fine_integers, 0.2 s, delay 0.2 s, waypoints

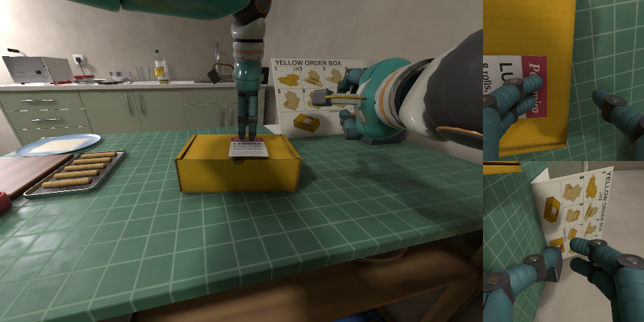R 530 -186 166, 97 -15 -20, 20 0 98, 12, tips 0 -15 145, 12 15 147, -12 14 146. L 638 -13 98, 19 1 -98, 98 -1 19, 55, tips 0 39 145, 12 -30 148, -12 -37 146. Base. Head 0 26. Camera 195 0 219, 90 0 -43, 0 -100 0
52998,-18641,16564,14114,12495,9793,1239,0,-1516,14511,1152,1451,14678,-1151,1414,14623,63754,-1285,9828,21322,21208,2125,5511,0,3876,14538,1152,-2951,14769,-1151,-3739,14616,0,0,0,0,4492

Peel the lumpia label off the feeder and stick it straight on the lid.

53497,-20043,16764,14129,12483,9772,1273,0,-1545,14521,1152,1462,14674,-1151,1425,14619,60195,-1075,9208,21192,21221,2207,5882,0,3891,14536,1151,-3656,14710,-1151,-3855,14650,2,2,3,20,4478
